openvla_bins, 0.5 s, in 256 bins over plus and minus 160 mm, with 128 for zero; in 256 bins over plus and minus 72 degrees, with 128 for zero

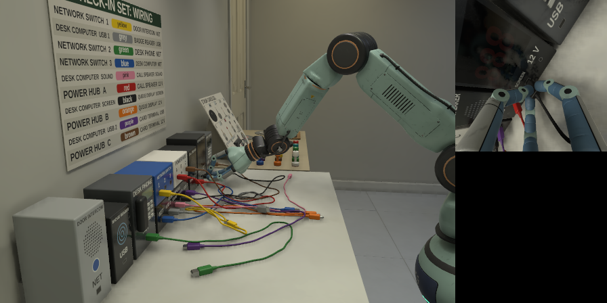R -57 73 1231, -85 44 30, 48 87 9, 9, tips 0 -4 144, 15 7 145, -16 7 145. Base. Camera 381, -1 -98 -22

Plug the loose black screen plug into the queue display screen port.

122 131 128 128 128 128 0 128 128 128 128 128 128 128 127 127 128 128 128
